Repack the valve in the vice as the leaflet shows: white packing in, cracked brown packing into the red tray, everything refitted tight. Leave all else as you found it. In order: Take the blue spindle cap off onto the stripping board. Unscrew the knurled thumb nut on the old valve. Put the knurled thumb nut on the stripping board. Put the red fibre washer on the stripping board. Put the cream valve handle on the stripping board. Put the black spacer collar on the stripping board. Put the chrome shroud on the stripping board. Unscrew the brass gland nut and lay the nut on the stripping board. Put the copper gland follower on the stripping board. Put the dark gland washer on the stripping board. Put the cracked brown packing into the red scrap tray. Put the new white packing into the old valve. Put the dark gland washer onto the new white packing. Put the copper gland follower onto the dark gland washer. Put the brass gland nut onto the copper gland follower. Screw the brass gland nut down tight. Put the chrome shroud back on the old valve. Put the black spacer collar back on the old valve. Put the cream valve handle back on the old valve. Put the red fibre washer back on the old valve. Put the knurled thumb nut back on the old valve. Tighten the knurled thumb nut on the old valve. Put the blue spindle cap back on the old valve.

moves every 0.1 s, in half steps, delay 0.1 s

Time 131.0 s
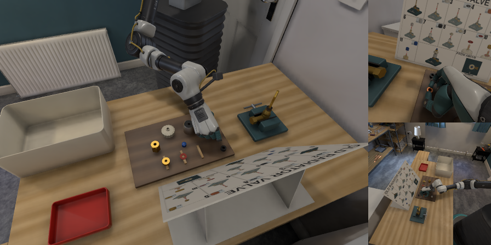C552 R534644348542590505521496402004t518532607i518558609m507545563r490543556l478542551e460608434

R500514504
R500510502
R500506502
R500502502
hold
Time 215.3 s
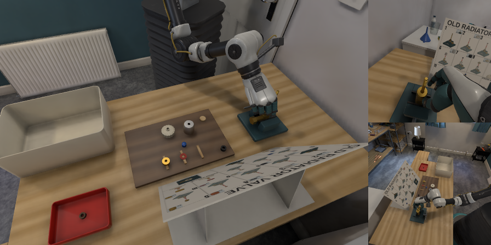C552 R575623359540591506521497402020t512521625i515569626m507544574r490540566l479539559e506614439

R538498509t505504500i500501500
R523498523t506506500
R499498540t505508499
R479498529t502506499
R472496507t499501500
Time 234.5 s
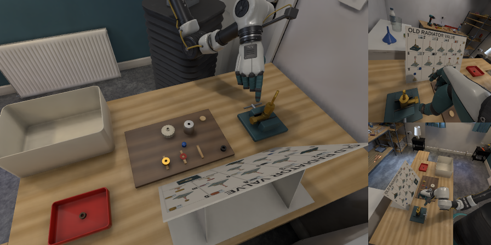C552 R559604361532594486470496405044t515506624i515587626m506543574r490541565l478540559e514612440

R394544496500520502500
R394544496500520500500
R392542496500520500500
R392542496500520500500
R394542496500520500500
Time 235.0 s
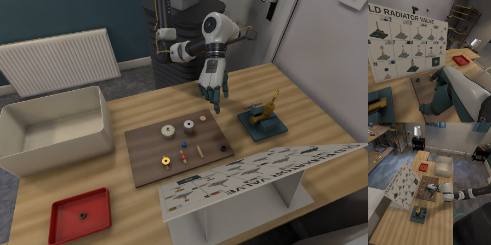C552 R532616359529594481454496411044t515506624i515587626m506543574r490540566l479539560e483618438

R396542496500520500500
R402542496500518502500
R420542497500516502500
R442542498500512500500
R470538501
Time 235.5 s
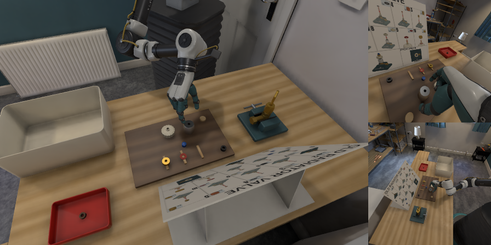C552 R507627358525594477441496420044t515506624i515587626m506543574r490540566l479539560e448607436

R488530502
R498516502
hold
hold
hold
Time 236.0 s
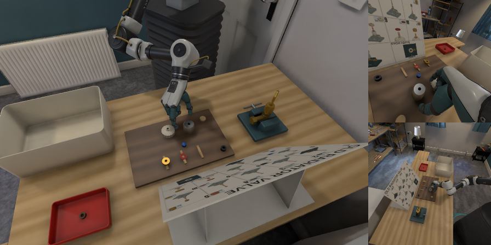C552 R503634358525594476438497421044t515506624i515587626m506543574r490540566l479539560e443605438

hold
hold
R504496500
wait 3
R510502496t500504500i500496500
R520510489
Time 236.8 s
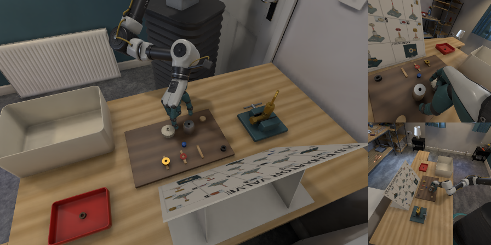C552 R503634357525594476438496421044t515506624i515587626m506543574r490540566l479539560e444605438

R525520485t500504500i500496500
R524524487t500504500i500496500
R516522491i500495500
R506514498t500503500i500495500
R502506500t500503500i500495500
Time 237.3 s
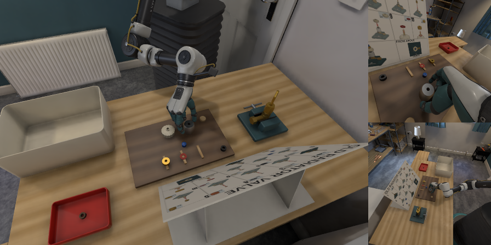C552 R508639354525594476438497421034t515512624i515580626m506543574r490540566l479539560e454613441

R500500502t500504500i500495500
Rt500504500i500495500
Rt500504500i500494500
Rt500504500i500494500
Rt500504500i500494500
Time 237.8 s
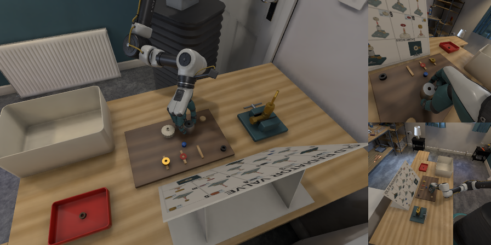C552 R508640354525594476438496421025t515517625i515573626m506543574r490540566l479539560e455614441

Rt500501500i500499500
Rt500505499i501494498
Rt500511498i501489497m500500497r500500497l500500498
Rt501515497i502485496l501500497
Rm500500497r500500497
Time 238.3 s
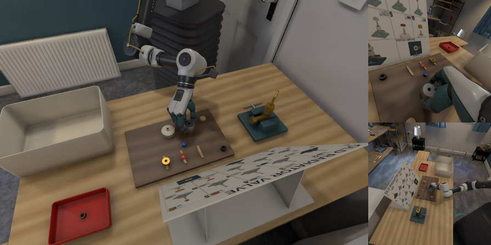C552 R508640354525594476438496421021t515520624i515569625m506543572r490540564l479539558e455614441

Rt502515497m500500497r500500497l501501497
Rm500500497
Rm500500497r500500497l500500498
Rm500500497r500501497l500500498
R500492502
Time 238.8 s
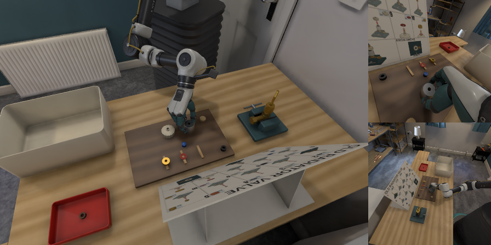C552 R508640354525594476438496421021t515520624i516569625m506543567r490540560l479539555e455614441

R502478502m500500497r500501498l500501498
R506462502500498500500
R522446503500492500500
R542438506500484500500m500501498r500501498l500501499
R568436510500472500500
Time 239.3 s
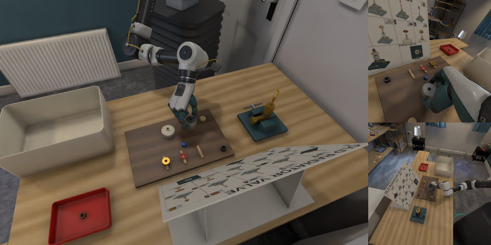C552 R510633354526594477441497419021t515520624i516569625m507543564r490541557l478540552e455612439

R586438511500464500500
R594438511500460500500
R596438511500460500500
R596438511500458500500
R598438510500458500500
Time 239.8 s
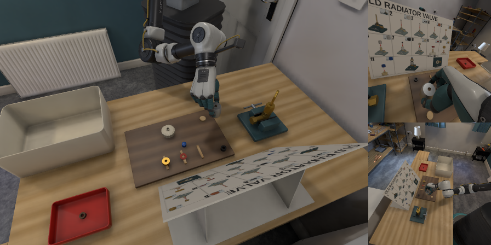C552 R532618356531594486468497405021t515520624i516569625m507544563r490542556l478541551e472615436

R596438511500458500500
R596438511498460500500
R596438511498460498500
R592440511500462498500
R582446509500464500500
